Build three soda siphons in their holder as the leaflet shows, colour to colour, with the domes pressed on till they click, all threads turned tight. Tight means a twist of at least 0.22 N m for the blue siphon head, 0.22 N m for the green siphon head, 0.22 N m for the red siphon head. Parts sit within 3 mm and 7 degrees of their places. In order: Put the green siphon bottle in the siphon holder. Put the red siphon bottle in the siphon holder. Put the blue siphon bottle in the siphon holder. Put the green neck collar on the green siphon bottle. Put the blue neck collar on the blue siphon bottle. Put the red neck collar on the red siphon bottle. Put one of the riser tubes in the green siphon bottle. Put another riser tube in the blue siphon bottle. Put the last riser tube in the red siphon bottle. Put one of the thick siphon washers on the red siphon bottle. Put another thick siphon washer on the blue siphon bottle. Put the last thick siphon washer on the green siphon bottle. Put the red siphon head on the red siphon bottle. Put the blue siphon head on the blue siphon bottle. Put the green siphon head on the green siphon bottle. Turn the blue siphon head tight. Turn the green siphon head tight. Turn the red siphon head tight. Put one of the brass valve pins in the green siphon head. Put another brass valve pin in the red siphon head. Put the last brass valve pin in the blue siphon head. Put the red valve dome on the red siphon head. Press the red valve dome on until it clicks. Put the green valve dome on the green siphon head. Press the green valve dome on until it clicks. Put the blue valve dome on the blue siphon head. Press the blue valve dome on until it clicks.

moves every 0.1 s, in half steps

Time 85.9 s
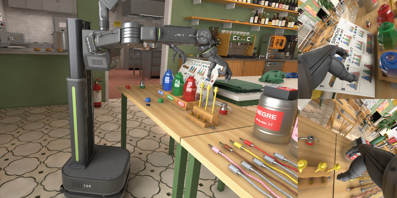C516 R581536474500600500599500489063t513502605i520577605m505577605r492534555l482533550e482493469 L557532620501600500410500544063t513498605i520423605m505423605r492466555l482467550e485488687

hold
hold
hold
R498508502t500505500i500495500m500495500
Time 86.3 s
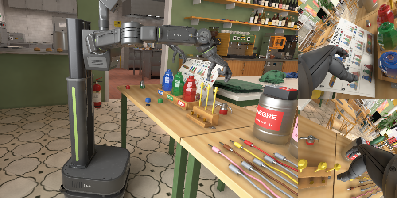C516 R581536474500600500599500489062t513502605i520577605m505577605r492534555l482533550e482493469 L557532620501600500410500544063t513498605i520423605m505423605r492466555l482467550e485488687

R498520502500502500500
R500532502t500505500i500495500m500495500
R500538500t500504500i500495500m500495500
R498536502t500504500i500495500m500495500
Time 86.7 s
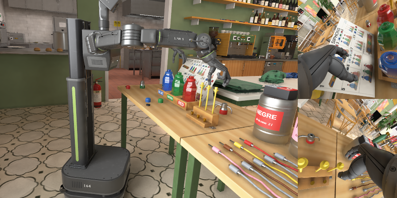C516 R581542474500600500599500488049t513508605i520570605m505570605r492534555l482533550e483495469 L557532620501600500410500544063t513498605i520423605m505423605r492466555l482467550e485488687

R498530502t499504500i500495500m500495500
Rt499504500i500495500m500495500
R496508500t500504500i500495500m500495500
Rt500504500i500495500m500495500
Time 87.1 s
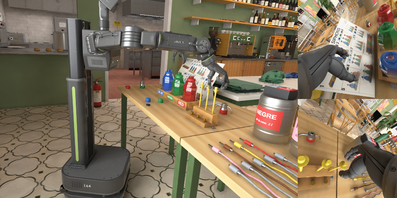C516 R581545474500600500599500488039t513512605i520564605m505564605r492534555l482533550e483497469 L557532620501600500410500544063t513498605i520423605m505423605r492466555l482467550e485488687

Rt500504500i500495500m500495500
Rt500504500i500495500m500495500
Rt500504500i500495500m500495500
Rt500505500i500495500m500495500
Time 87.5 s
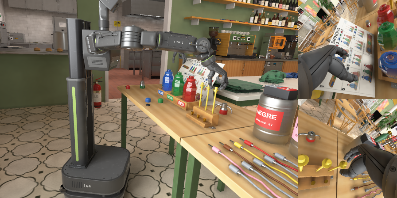C516 R581545474500600500599500488028t513517605i520557605m505558605r492534555l482533550e483497469 L557532620501600500410500544063t513498605i520423605m505423605r492466555l482467550e485488687

Rt500505500i500495500m500495500
Rt500505500i500495500m500495500
Rt500505500i500495500m500495500
Rt500505500i500495500m500495500
